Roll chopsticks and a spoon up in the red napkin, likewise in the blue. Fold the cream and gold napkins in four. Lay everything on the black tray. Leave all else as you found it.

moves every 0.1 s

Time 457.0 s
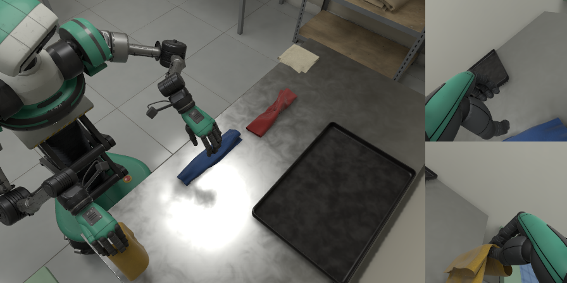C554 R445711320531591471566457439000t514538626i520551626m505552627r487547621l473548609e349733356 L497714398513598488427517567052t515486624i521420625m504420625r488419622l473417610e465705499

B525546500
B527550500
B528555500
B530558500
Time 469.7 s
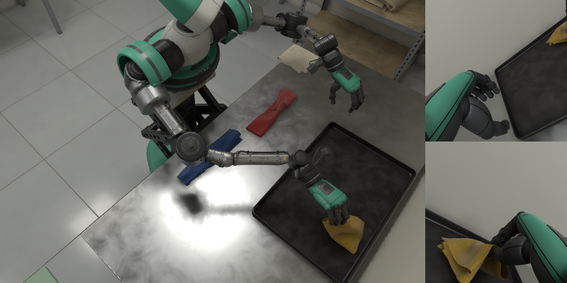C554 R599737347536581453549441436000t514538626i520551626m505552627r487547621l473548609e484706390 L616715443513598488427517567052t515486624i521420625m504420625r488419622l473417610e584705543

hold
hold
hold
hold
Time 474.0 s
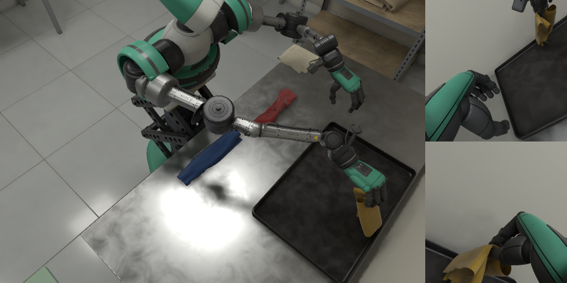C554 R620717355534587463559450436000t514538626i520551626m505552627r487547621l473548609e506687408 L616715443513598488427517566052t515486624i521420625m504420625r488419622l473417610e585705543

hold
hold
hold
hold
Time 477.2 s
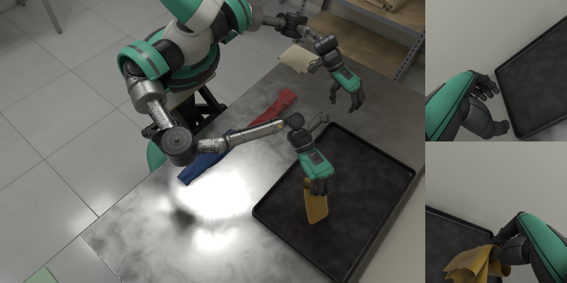C554 R580716362518594469545465418000t514538626i520551626m505552627r487547621l473548609e477690381 L616714443513598488427517567052t515486624i521420625m504420625r488419622l473417610e584705543

R456500509507508504500
R456501509507508504500e477497489
R460500508506508503500e478495491
R465500507506507503500e481497493
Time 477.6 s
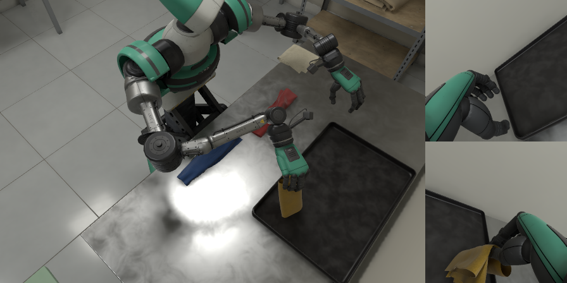C554 R562717366511596476536474410000t514538626i520551626m505552627r487547621l473548609e467689376 L616715443513598488427517567052t515486624i521420625m504420625r488419622l473417610e584705543

R472500506505505503500
R480502504504504503500
R488502503503502502500
R494504502502501501500
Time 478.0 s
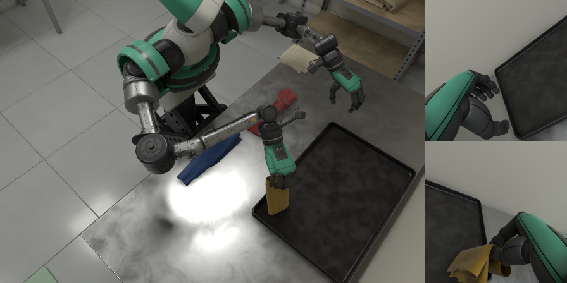C554 R554718368507598481533479408000t514538626i520551626m505552627r487547621l473548609e461689375 L616715443513598488427517567052t515486624i521420625m504420625r488419622l473417610e585705543

R497505501
R498506500501500501500
R502506498502500501500
R506506495502500501500
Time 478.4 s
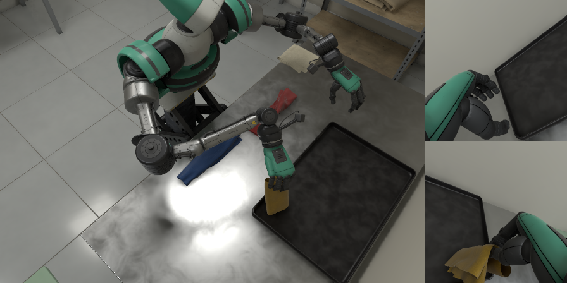C554 R554720367506598483533482407000t514538626i520551626m505552627r487547621l473548609e461690375 L616715443513598488427517567052t515486624i521420625m504420625r488419622l473417610e585705543

R511506491502500501500
R515507489502500501500
R517507488503499500500
R518507487504499501500
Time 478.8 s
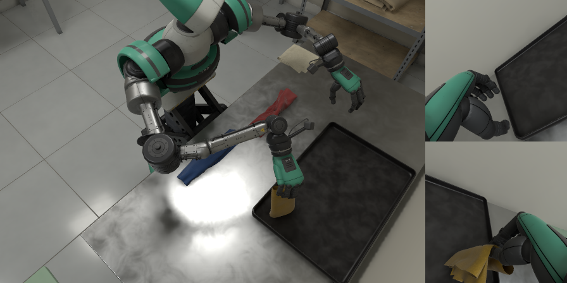C554 R561724362505599487534486407000t514538626i520551626m505552627r487547621l473548609e465691376 L616715443513598488427517566052t515486624i521420625m504420625r488419622l473417610e585705543

R517508486504498501500
R517509486504497501500
R516510487504497501500
R515509489504497501500
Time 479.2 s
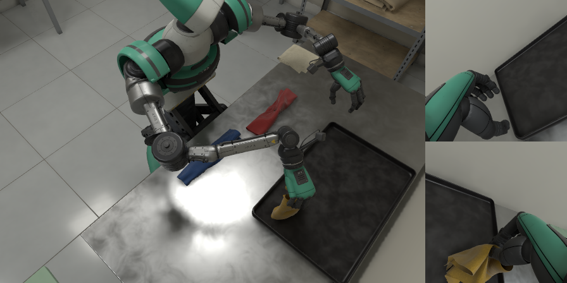C554 R568728357502600494538493408000t514538626i520551626m505552627r487547621l473548609e471692379 L616715443513598488427517567052t515486624i521420625m504420625r488419622l473417610e585705543

R514510490504497501500
R512511490503497501500
R511511491503497501500
R510510493503497501500
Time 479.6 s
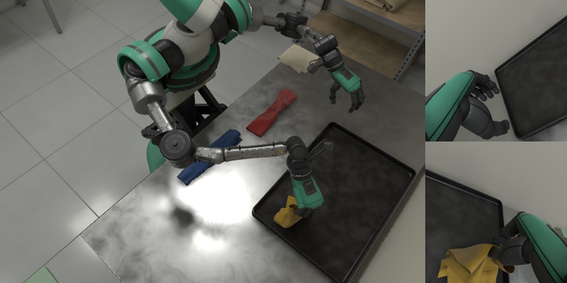C554 R573733353500600500542499409000t514538626i520551626m505552627r487547621l473548609e476693381 L616715443513598488427517567052t515486624i521420625m504420625r488419622l473417610e585705543

R506506495
R502502498500499500500
hold
hold
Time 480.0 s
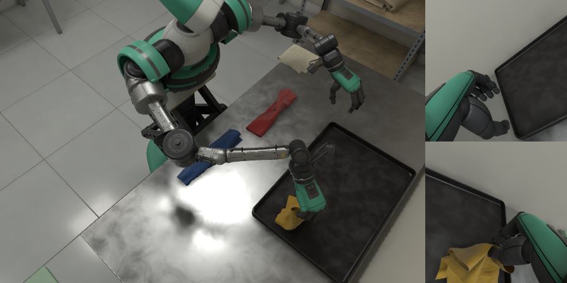C554 R575734352500600500543500410000t514538626i520551626m505552627r487547621l473548609e478693382 L616715443513598488427517567052t515486624i521420625m504420625r488419622l473417610e585705543

hold
hold
hold
hold
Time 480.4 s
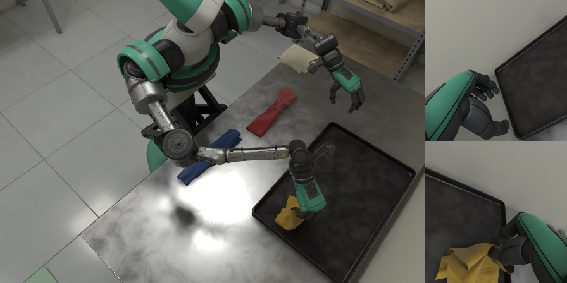C554 R575734352500600500543500410000t514538626i520551626m505552627r487547621l473548609e478693382 L616715443513598488427517567052t515486624i521420625m504420625r488419622l473417610e585705543

hold
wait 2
R505505496501498500500
R510510493502497500500
R512512493502496501500
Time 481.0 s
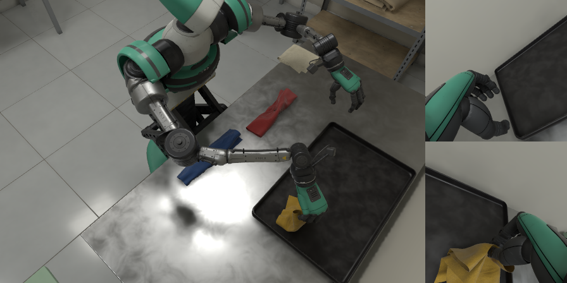C554 R577736351500600502545502411000t514538626i520551626m505552627r487547621l473548609e480694384 L616715443513598488427517566052t515486624i521420625m504420625r488419622l473417610e585705543

R511511492501496501500
R510511493500496500500
R510511494501496500500
R509511494501496500500
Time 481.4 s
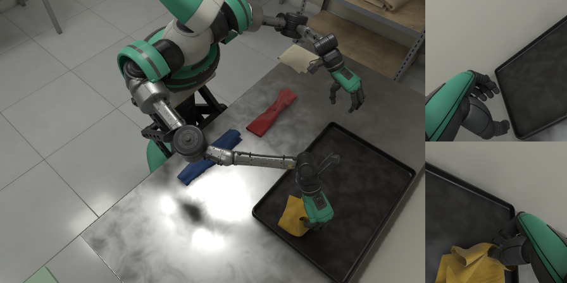C554 R581741348498600504551504414000t514538626i520551626m505552627r487547621l473548609e486694387 L616715443513598488427517567052t515486624i521420625m504420625r488419622l473417610e585705543

R509510494500497500500
R508511494500497500500
R508511495501496500500
R507511496501496500500
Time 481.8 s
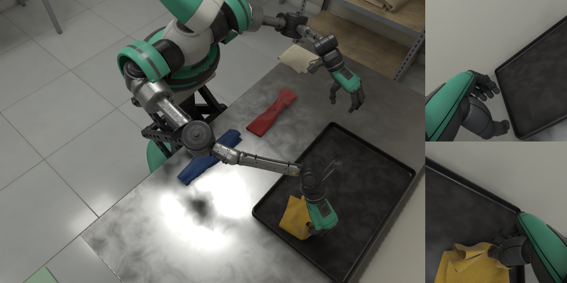C554 R585746345498600505555505417000t514538626i520551626m505552627r487547621l473548609e491695392 L616715443513598488427517567052t515486624i521420625m504420625r488419622l473417610e585705543

R506509496500496500500
R504505497
hold
hold
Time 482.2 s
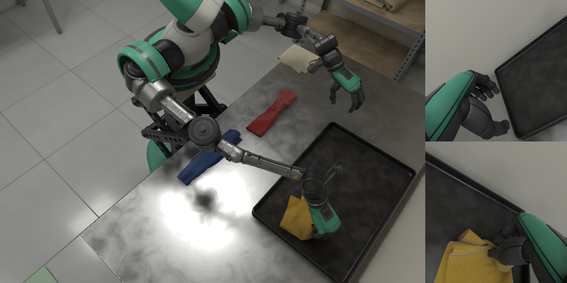C554 R587749344497600505558506419000t514538626i520551626m505552627r487547621l473548609e495694396 L616715443513598488427517567052t515486624i521420625m504420625r488419622l473417610e585705543

hold
R499500500
hold
hold
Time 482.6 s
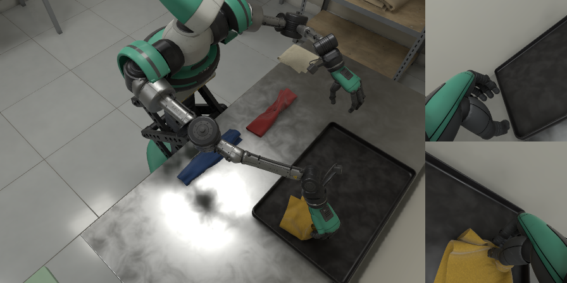C554 R586749344497600505558505419000t514538626i520551626m505552627r487547621l473548609e495694395 L616715443513598488427517567052t515486624i521420625m504420625r488419622l473417610e585705543

hold
hold
R500500500499500499500t504530487i499483493m500491495r500501500l499502500
R499500499498499499500t502519493i500491497m500495497r500503500l499503500
R499500499497499498500t500502497i499504499m500504498r500508500l499509500
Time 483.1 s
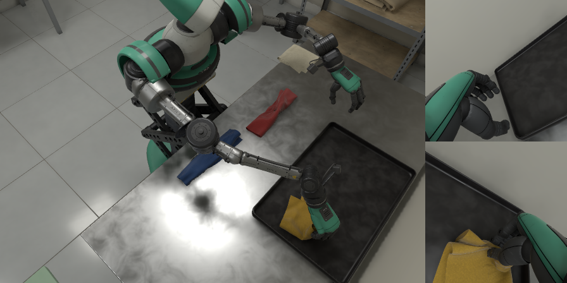C554 R586749344498600502559503419000t515538626i522551626m504553626r487549621l472551609e494695394 L616715443513598488427517567052t515486624i521420625m504420625r488419622l473417610e585705543

R499500498497499498500t500504499i498502500m500500499r500504500l500505500
R500500498497498497500t501498499i499507499m500505499r500507500l500506500
R501500497496498497500t501498500i500505499m500503500r500504500l501504500
R501500497495498496500t501492499i499509499m500508500r500509500l500507500
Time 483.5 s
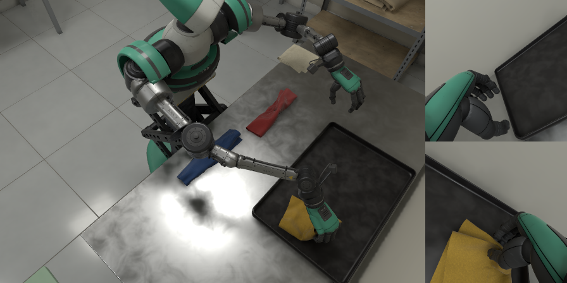C554 R587749343503600497561496421006t515537624i521558625m504557625r487557621l472559609e490697391 L616715443513598488427517567052t515486624i521420625m504420625r488419622l473417610e585705543

R501499496495498496500t500497500i500502500m500502500r500503500l500503500
R502500496495498496500t500494500i500505501m500506500r500506500l500507500
R503500495495497496500t500497500i500502500m500503500l500505500
R504499494494497495500t500492500i500508500m500508500r500509500l500509500
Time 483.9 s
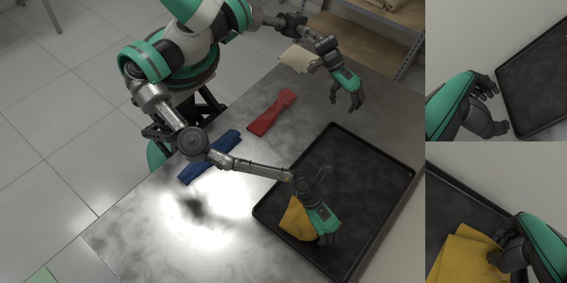C554 R588749340509599489563486424018t515530624i521563625m504564625r487564621l472566609e487699389 L616715443513598488427517567052t515486624i521420625m504420625r488419622l473417610e585705543

R505499492494497495500t500498500i500502500m500502500r500502500l500502500
R506499490494497495500t500494500i500506500m500506500r500505500l500505500
R506498490495497495500t500498500i500502500m500502500r500502500l500502500
R505498492496497496500t500495500i500504500m500504500r500504500l500504500
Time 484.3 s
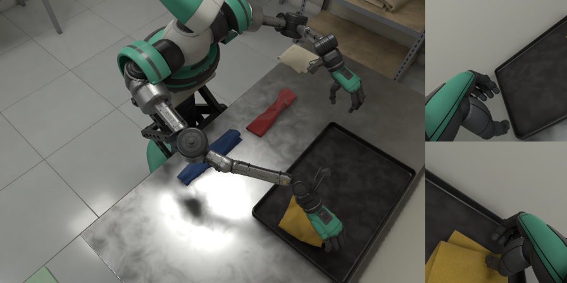C554 R591749336517597482565475428029t515525624i521569625m504569625r487569621l472571609e486700389 L616715443513598488427517567052t515486624i521420625m504420625r488419622l473417610e585705543

R503497494497497497500t500497500e500497499
R502494497498497498500t500496500i500504500m500504500r500504500l500504500
R500491499499497499500i500502500m500502500r500502500
R500488501500497501500t500496500i500504500m500504500r500504500l500504500
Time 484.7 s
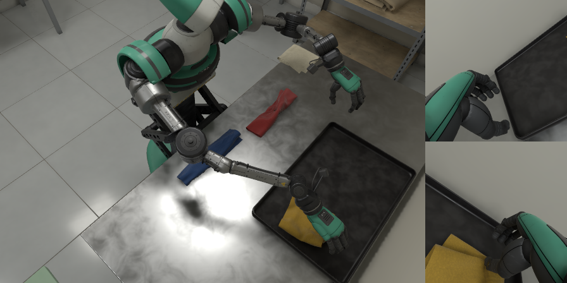C554 R592746335520596480568472432036t515521624i521573625m504573625r487573621l472575609e485699388 L616715443513598488427517567052t515486624i521420625m504420625r488419622l473417610e584705543

R501483501501497501500i500502500m500502500r500502500
R502479501502497501500t500495500i500504500m500505500r500505500l501504500
R501480502502497502500i500503500
R500486501
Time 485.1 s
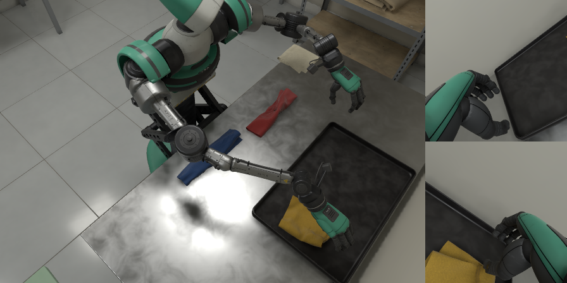C554 R592738335518597484571476434046t515516624i521577625m504578625r487578621l473579609e486695388 L616715443513598488427517567052t515486624i521420625m504420625r488419622l473417610e584705543

R500495501l500501500
hold
hold
R493500508502500502500t500497500i500503500m500503500r500503500l500503500
R486501516504500504500m500502500
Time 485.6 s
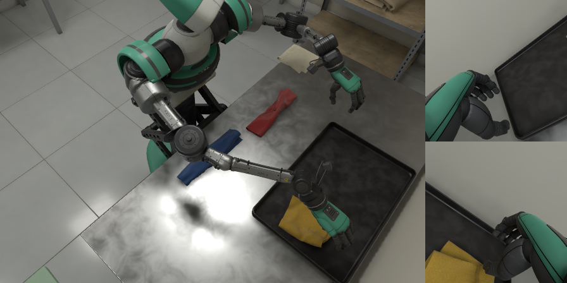C554 R592738336518597484571476434047t515516624i521577625m504578625r487578621l473580609e484695387 L616715443513598488427517567052t515486624i521420625m504420625r488419622l473417610e584705543

R482501518505500505500t500494500i500506500m500505500r500505500l500506500
R482501519505500505500t500498500i500502500m500502500r500502500l500502500
R483501519505500505500t500494500i500506500m500506500r500506500l500503500e484498490
R483502519505500505500t500498500i500502500m500502500r500502500
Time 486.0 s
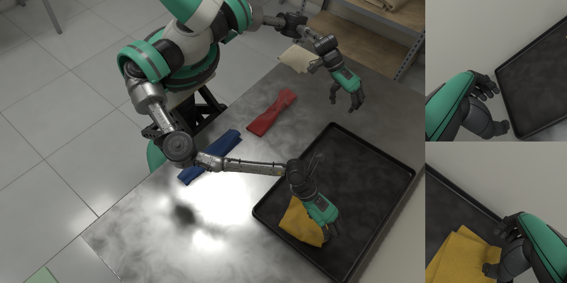C554 R584739345510599491573487433058t515511624i521583625m504583625r487584621l473586609e477696382 L616715443513598488427517567052t515486624i521420625m504420625r488419622l473417610e584705543

R483501519505500505500t500493500i500507500m500507500r500507500l500504500
R483501519505499505500t500498500i500502500m500502500r500502500
R483501519504499506500t500493500i500506500m500507500r500506500l500506498
R483502519505500506500t500497500i500502500m500502500r500502500l500503499
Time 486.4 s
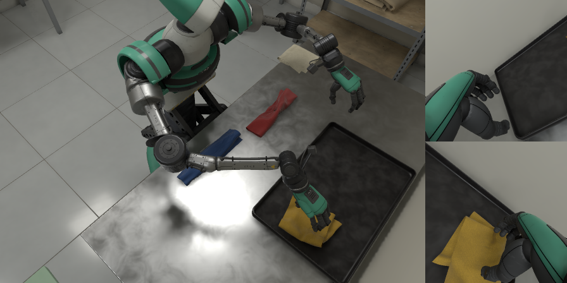C554 R576739353503600498574496433069t514505624i521589625m504589625r487589621l472591609e471696379 L616715443513598488427517567052t515486624i521420625m504420625r488419622l473417610e585705543

R483502519505500505500t501493500i500507500m500507500r500507500l500506497
R484501517504500505500
R490500511503500503500t500496500
hold
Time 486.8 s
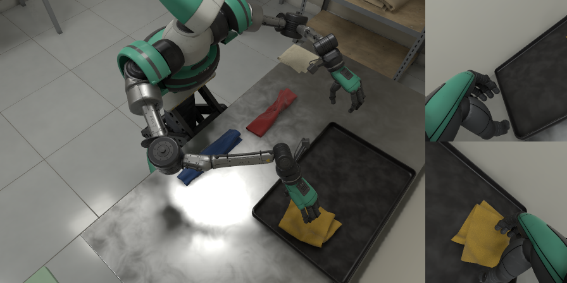C554 R570740360497600503574505432082t515498624i521595626m504595625r487596621l472596606e468696378 L616715443513598488427517567052t515486624i521420625m504420625r488419622l473417610e585705543

R500500501l500501500
hold
hold
hold
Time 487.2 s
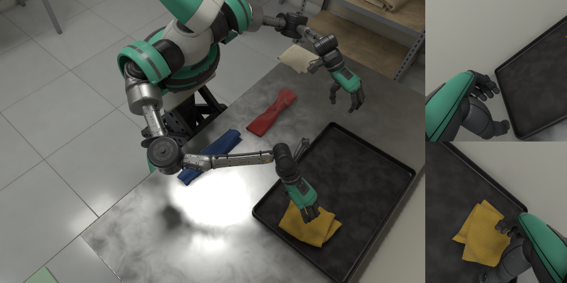C554 R570740361496600504574505432083t515498624i521595626m504596625r487596621l472597606e468697378 L616715443513598488427517567052t515486624i521420625m504420625r488419622l473417610e585705543

R496501506501500501500t500502500i500499500r500496500l500497502
R492502512502500502500t500507501i500497500m500498500r500494500l500495502
R491503514502500503500t500502500i500499500r500498500l500501499
R491504513502500503500t500505500i500494500m500493500r500495500l500500501e496498499
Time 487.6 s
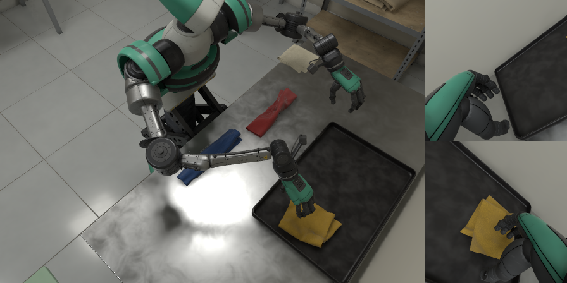C554 R567741366493600506573509433077t515502625i521593626m504594625r487592621l473592608e466697378 L616715443513598488427517567052t515486624i521420625m504420625r488419622l473417610e585705543

R493505511502500502500t500508499i500490500m500489500r500494500l500497501
R494505510502500502500t500505500i500497500m500499500r500496500l500496501
R495507509502500502500t500499500i500500499m500499500r500498500l500495501
R496507507t500502500i500496500m500495500r500494500l500492500
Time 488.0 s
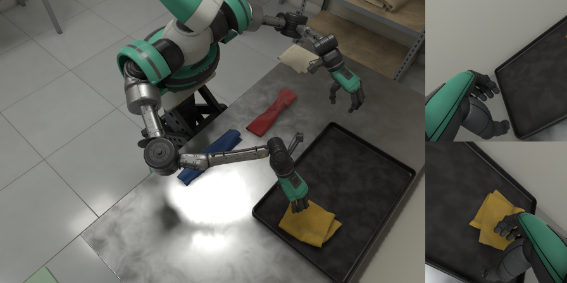C554 R564744370491599509573513433067t515506625i521588625m504588625r487586621l473587609e465697377 L616715443513598488427517567052t515486624i521420625m504420625r488419622l473417610e584705543

R497507505501500501500t500509500i500489500m500488500r500489500l500492500
R499508503t500511500i500487500m500488500r500488500l500494500
R500509502t500511500i500494500m500495500r500495500l500495500
R501510501t500510500i500495500m500495500r500495500l500495500
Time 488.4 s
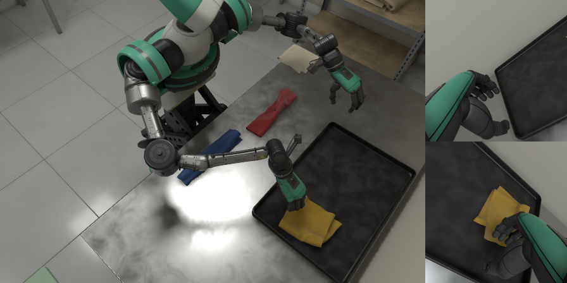C554 R564748371490599510573514433042t515519625i521576625m504576626r487575621l473578609e465699378 L616715443513598488427517567052t515486624i521420625m504420625r488419622l473417610e584705543

R502511500t500503500i500495500m500495500r500496500l500495500
R502511500t500504500i500495500m500495500r500495500l500495500
R501508500t500501500i500499500m500499500l500495500
R501505499t500509498i500496499m500498499r500495500l500494500
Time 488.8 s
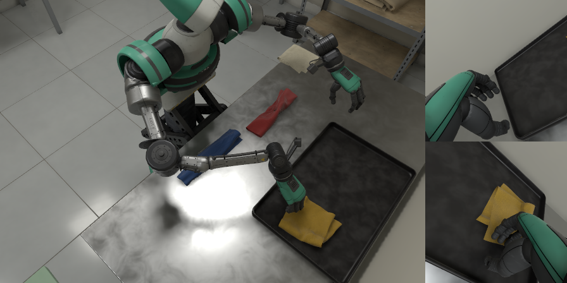C554 R564752371490599510573514433033t515523625i521571625m504571626r487570621l473572609e465701378 L616715443513598488427517567052t515486624i521420625m504420625r488419622l473417610e584705543

R501504499t500502500i500498500m500497500r500498500l500498500
R501503499t500505499i500498500m500498500r500497500l500497500
R500502499t501513497i500493499m500496499r500497500l500497500
Rt500502500i501500500m500499500r500499500l500499500
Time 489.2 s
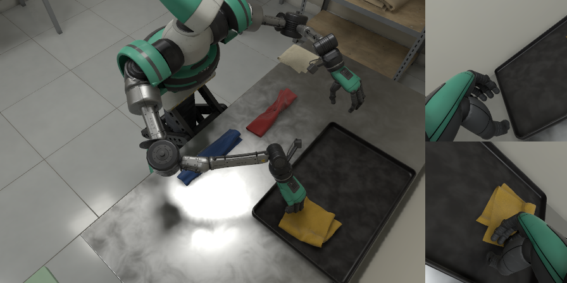C554 R565753370490599509573514433017t516534623i521565624m504567624r487565621l472568609e466701379 L616715443513598488427517567052t515486624i521420625m504420625r488419622l473417610e584705543

Rt501508498i500496499m500497499r500497500l500497500
Rt499492502i500503501m500500501r500503500l500502500
Rm500501501r500503500
R500501500i500504502l500503500
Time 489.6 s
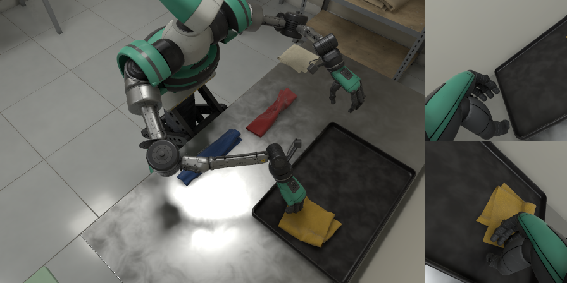C554 R565753371490599509573514433023t515528624i521565625m504566625r487568621l472569609e465701379 L616715443513598488427517567052t515486624i521420625m504420625r488419622l473417610e584705543

R500503500i500504501m500502501
Ri500504501
R501503501i500505501m500502501
R502503502i500505501
R503503503i501506501
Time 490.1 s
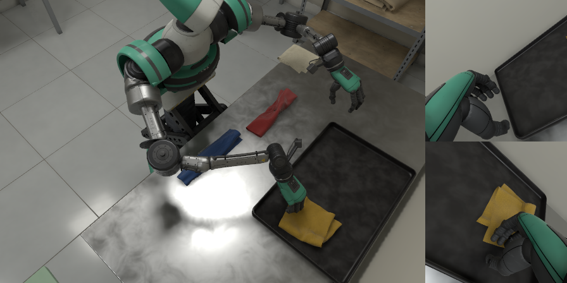C554 R565753371490599509573513433025t515526625i521566625m504567625r487568621l472570609e466701379 L616715443513598488427517567052t515486624i521420625m504420625r488419622l473417610e584705543

R505503505
R506503506m500502501
R507504507
R507504507
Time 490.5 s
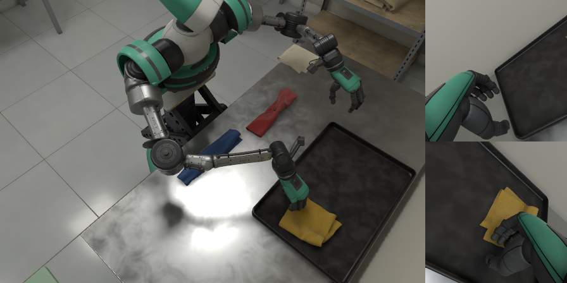C554 R568753373491599509573513433026t515526625i521568625m504567625r487568621l472570609e468702380 L616715443513598488427517567052t515486624i521420625m504420625r488419622l473417610e584705543

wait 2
R500504501
hold
Ri500503501
R503504499
